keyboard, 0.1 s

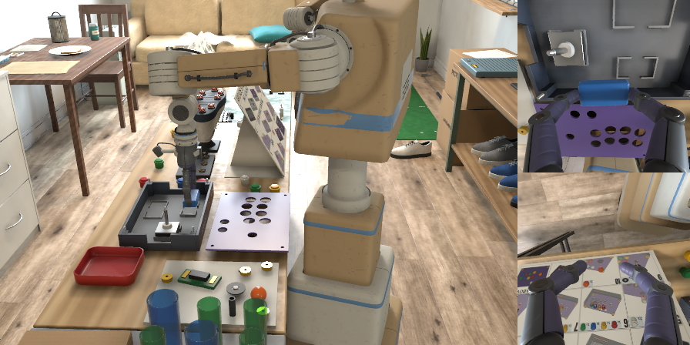R 122 587 1684, 0 100 0, -22 0 -98, 46, tips 0 -32 146, 0 31 147. L -191 655 1262, 1 100 -1, 2 1 100, 64, tips 0 41 146, 0 -40 146. Base. Camera 749, -1 43 90, 100 2 0

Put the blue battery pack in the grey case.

L> a3 f5 w16 x15
